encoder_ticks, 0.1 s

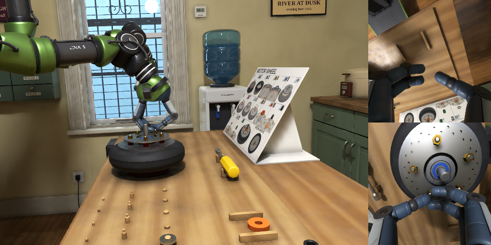R joints -39 4 89 -30 -66 -130, 471 27 109, 0 0 -100, -99 11 0, 0, tips 0 -7 127, 12 11 131, -12 1 127. L joints 13 -6 111 -29 -77 -133, 443 359 169, 0 0 -100, 49 87 0, 16, tips 0 17 129, 12 -16 131, -12 -16 131. Torso joints 838. Base. Camera 486 -800 284, 7 98 -18, 100 -8 -4
1607,2094,3066,1706,1299,574,0,0,-7,127,12,11,131,-12,1,127,2199,1975,3312,1720,1175,532,16,0,17,129,12,-16,131,-12,-16,131,838,0,0,2048

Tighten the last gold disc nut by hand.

1594,2118,3026,1647,1232,718,0,0,4,120,12,-5,121,-12,-3,125,2199,1977,3309,1720,1174,531,16,0,17,129,12,-16,131,-12,-15,131,837,0,0,2048
